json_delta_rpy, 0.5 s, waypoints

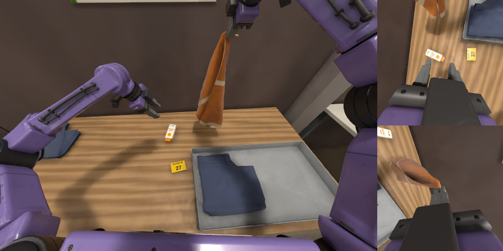R 660 -129 562, 64 7 -76, 76 7 65, 3. L 539 156 303, 27 -40 -87, -96 -9 -26, 44. Base. Camera 128 2 678, 66 2 -75, 3 -100 0

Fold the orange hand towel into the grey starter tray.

{"right": {"position": {"x": 0.1, "y": 0.3, "z": 47.1}, "rotation": {"roll": 0.0, "pitch": -0.1, "yaw": 0.0}, "grip": 0.00}, "left": {"position": {"x": -0.5, "y": 0.2, "z": 46.7}}, "base": {"forward": 0.1, "left": 0.0, "turn_left": 0.0}}
